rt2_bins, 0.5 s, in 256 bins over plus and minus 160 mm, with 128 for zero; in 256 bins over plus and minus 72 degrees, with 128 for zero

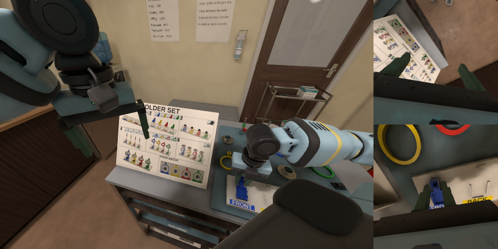R 311 -340 909, -1 0 -100, -68 -73 0, 26. L 432 5 1161, 0 0 -100, 0 100 0, 110. Base. Camera 179 -40 1357, 72 -37 -59, -45 -89 0

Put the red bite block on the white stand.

0 153 99 192 128 128 83 188 128 128 128 128 128 128 0 128 128 128
